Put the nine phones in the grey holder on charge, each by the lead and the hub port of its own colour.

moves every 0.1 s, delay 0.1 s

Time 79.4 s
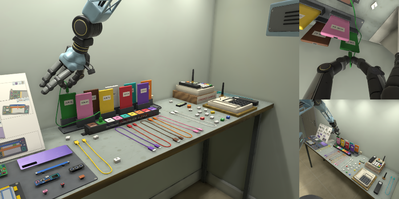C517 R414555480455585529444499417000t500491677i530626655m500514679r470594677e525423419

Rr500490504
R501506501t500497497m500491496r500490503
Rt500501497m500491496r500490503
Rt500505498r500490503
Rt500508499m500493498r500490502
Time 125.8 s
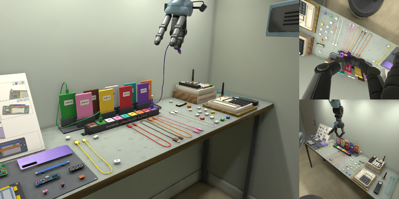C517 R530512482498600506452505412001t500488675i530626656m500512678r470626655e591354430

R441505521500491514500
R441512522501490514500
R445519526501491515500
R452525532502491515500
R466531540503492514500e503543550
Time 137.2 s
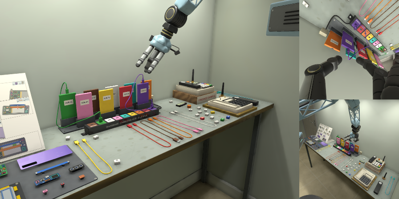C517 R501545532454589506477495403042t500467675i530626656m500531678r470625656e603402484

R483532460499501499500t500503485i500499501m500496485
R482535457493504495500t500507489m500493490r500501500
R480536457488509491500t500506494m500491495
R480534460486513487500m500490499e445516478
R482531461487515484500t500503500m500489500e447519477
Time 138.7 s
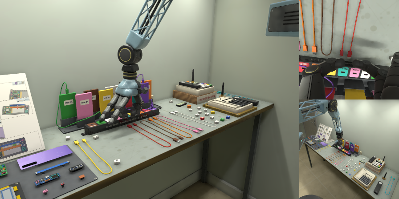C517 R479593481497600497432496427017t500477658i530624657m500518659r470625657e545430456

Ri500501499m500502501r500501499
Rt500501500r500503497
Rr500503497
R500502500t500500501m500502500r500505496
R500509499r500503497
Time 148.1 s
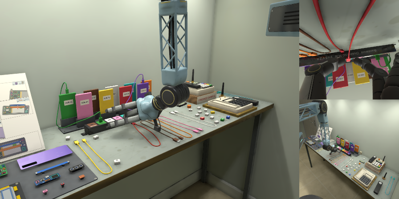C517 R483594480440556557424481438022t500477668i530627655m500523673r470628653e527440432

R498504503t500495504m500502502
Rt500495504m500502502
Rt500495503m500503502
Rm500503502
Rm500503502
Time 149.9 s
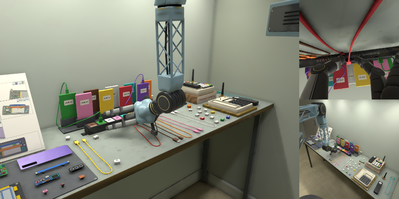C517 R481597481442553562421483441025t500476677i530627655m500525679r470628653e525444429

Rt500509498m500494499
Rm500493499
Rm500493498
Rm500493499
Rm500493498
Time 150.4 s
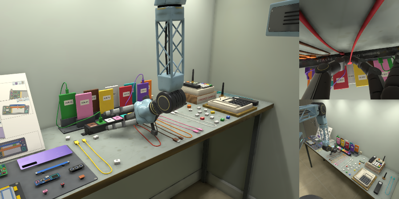C517 R481597481442553562421483441003t500489675i530627655m500515678r470628653e525444429

R500498499499500499500t500502500m500493498
R503492496496499495500t500503499m500492497
R505486494492499489500t500505499m500491497e508464504
R505487494488498485500t500505498e515455512
R504491496484498483500t500506498
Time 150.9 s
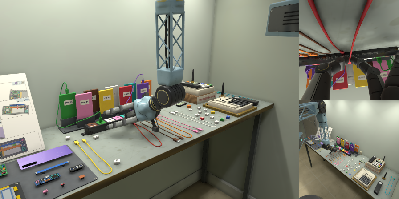C517 R482594480446561558420486441001t500488675i530627655m500513678r470628653e527436430

R503493498482498482500
R501493497482498482500
R500494498483498483500
R499496501483498484500
R498497503482498484500
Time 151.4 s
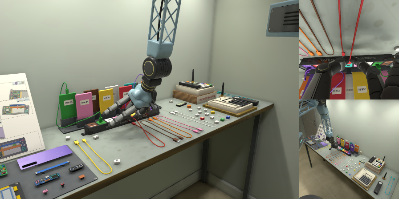C517 R484591478467587536420494441001t500489676i530627655m500513678r470628653e532419432

R497497503482497484500
R496497503483497484500
R495499504483497484500e500519513
R494500506483497485500e506526527
R495501509483498485500e509533532
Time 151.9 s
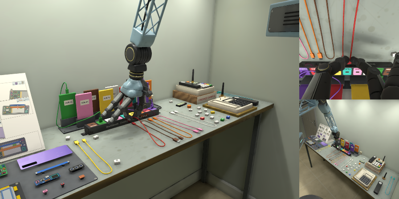C517 R483590478490599510421498438001t500489676i530627655m500513679r470628653e532421433

R495501509485498487500e506537526
R494500508489499491500e503533518
R494499507498500498500
R496498507509501507500
R496496505516500514500
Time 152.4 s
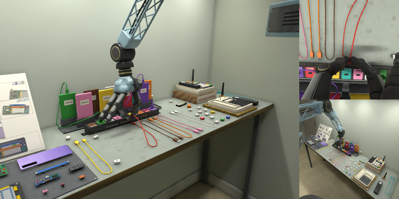C517 R481590482512598486423500436001t500489676i530627655m500513678r470628653e534435444

R497495504519500516500
R498496504520500516500
R499497502520500516500
R499497501520500516500
R499498501520500516500
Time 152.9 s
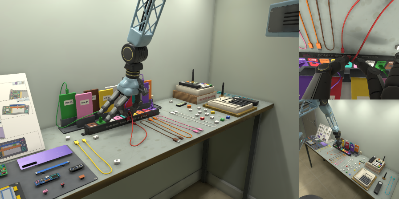C517 R478589485485597518423500436001t500489676i530627655m500513678r470628654e533421434

R500500501518500515500
R501500500516500512500
R501497500510500507500
R501493499
R503488498499500498500
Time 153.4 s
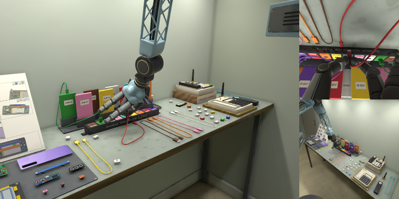C517 R478588486465584542423500436001t500489676i530627655m500513679r470628654e526422420

R505485496495500495500
R505484494492500493500
R505487494491500493500
R502492497494500495500
R501497499497500498500
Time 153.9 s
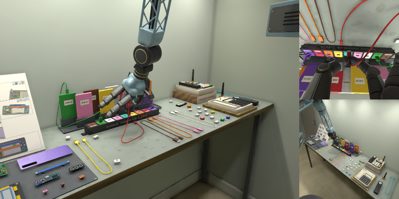C517 R480581483472589535423500436001t500489676i530627655m500513678r470628653e530413422

hold
hold
hold
hold
R504486498
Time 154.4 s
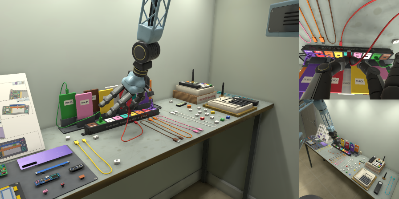C517 R480581483473591533423500436001t500489676i530627655m500513678r470628653e531412423

R508470496
R511455493499500500500
R513448492498500499500
R514440493498500498500
R515434494497500497500
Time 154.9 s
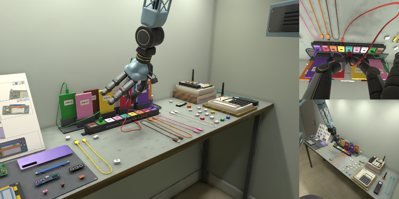C517 R483567481473591532423500436001t500489676i530627655m500513678r470628653e538397421

R514429494497500497500
R512428496496500497500
R510429498495500496500e537453483
R509429499495500495500e536459482
R508428499494500495500e536463483
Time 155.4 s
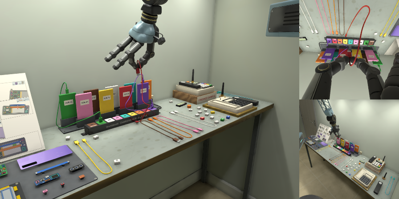C517 R490532478476593527423500436001t500489676i530627655m500513678r470628653e556370413

R509428499494501495500e537467485
R512428498494501495500e537470486
R517431495494500495500e538472486
R526436488494500495500
R535443483494500494500
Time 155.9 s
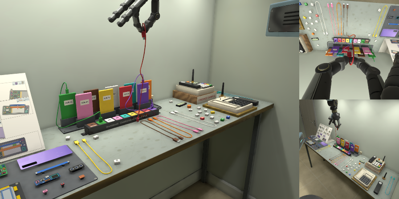C517 R496496477484597519423500436001t500489676i530627655m500513678r470628653e577352405

R546455476494500494500
R553467471494500495500
R559482466494500495500
R561493465495500495500
R562503464495501495500
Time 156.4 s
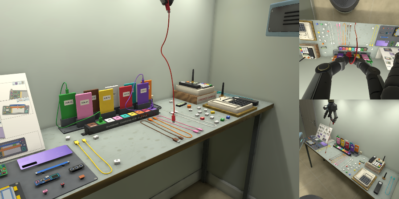C517 R521471463492599508423499436001t500489676i530627655m500513678r470628653e602339396

R561509463495501495500
R559518464496500496500
R554527466497500497500
R542543472497500497500
R527555481
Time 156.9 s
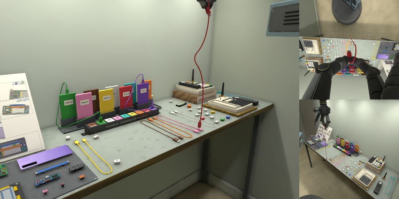C517 R551478445498600502423500436001t500489676i530627655m500513678r470628653e622333388

R507559496499500499500e454511519
R493556510
R483550521502500502500
R476545532504500504500
R470540539505501505500
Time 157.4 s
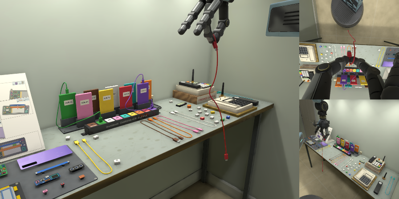C517 R556504443500600501423500436001t500489676i530627655m500513678r470628654e600340398

R465537544506501507500
R462536547507500508500
R462536548508500509500
R463537547508500509500
R463538546508500510500
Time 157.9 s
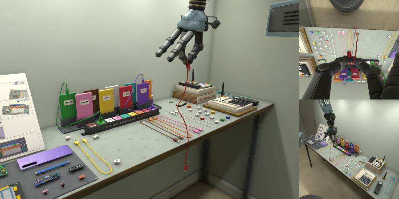C517 R539525464490599510423498437001t500489676i530627655m500513678r470628654e580355420

R463538546508500510500
R463539546508501510500
R463541545508501509500
R464543544507500508500
R466544541506500506500
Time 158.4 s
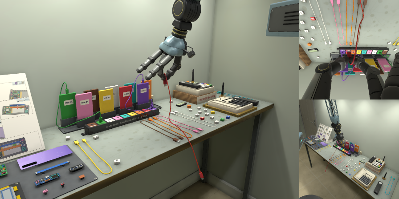C517 R520546488476594522422495437001t500489676i530627655m500513678r470628653e569376444

R469545539504500505500e487552535
R472544532503500504500e489550531
R479540526
R485534519
R489526513
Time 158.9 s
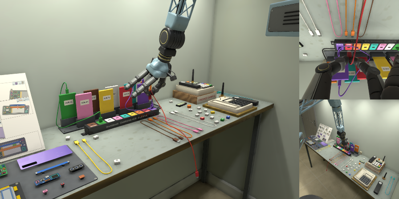C517 R503572508469591529423494437001t500489676i530627655m500513678r470628654e561402459

R492518509
hold
R499501502
hold
hold
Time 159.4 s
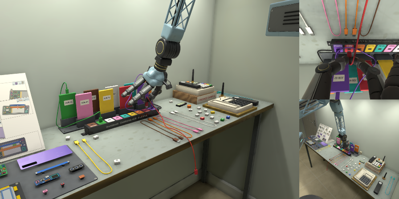C517 R499580512468590529423493437001t500489676i530627655m500513678r470628653e558411462

hold
R499502500500499500500
R498504501
R498506501
R498506501500499499500
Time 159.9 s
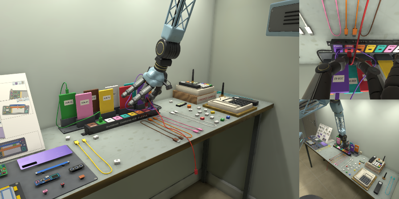C517 R499581512468590529423493436001t500489676i530627655m500513678r470628653e558412463

hold
hold
hold
hold
R500500500
hold
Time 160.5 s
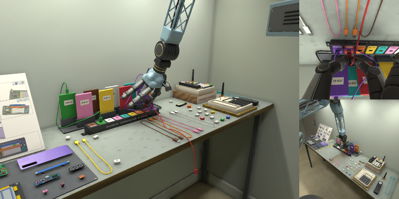C517 R499583512469591529424494436001t500489676i530627655m500513678r470628653e557414463

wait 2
R500501501501500501500
R500503501501501501500
R500503501500501501500
R499502501
R499502501
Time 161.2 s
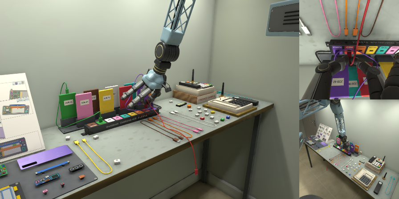C517 R498584513468590530423494436001t500489676i530627655m500513678r470628653e557415463

R500503500
R500504499
R500505499
Rt500501499m500494498
Rm500491496
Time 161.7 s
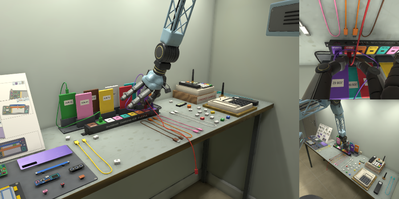C517 R498585513468590530423493436001t500489676i530627655m500513678r470628653e557416464

Rt500502498
Rt500503498
Rt500505497
Rt500506498
hold
